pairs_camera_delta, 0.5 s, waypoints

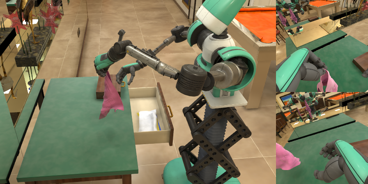R -81 -58 1612, -27 91 -30, -94 -18 28, 47, tips 15 16 124, 21 78 125, 4 78 125, -13 79 122, -27 80 109. L -157 -107 1355, 4 50 86, 100 4 -7, 0, tips 13 -45 123, 22 -51 126, 5 -50 127, -13 -47 121, -27 -49 109. Base. Camera 1806, 0 -85 -53

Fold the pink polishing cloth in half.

R: position x=+0 y=+0 z=+0 grip=+1 thumb thumb_x=+0 thumb_y=+0 thumb_z=+0 index index_x=+0 index_y=+0 index_z=+0 middle middle_x=+0 middle_y=-1 middle_z=+0 ring ring_x=+0 ring_y=+0 ring_z=+0 little little_x=+0 little_y=+0 little_z=+0 | L: position x=+0 y=+0 z=+0 thumb thumb_x=+7 thumb_y=-32 thumb_z=-19 index index_x=-4 index_y=+23 index_z=-12 middle middle_x=+1 middle_y=+12 middle_z=-7 ring ring_x=+0 ring_y=+0 ring_z=+0 little little_x=+0 little_y=+0 little_z=+0 | base forward=+0 left=+0 turn_left=+0.0
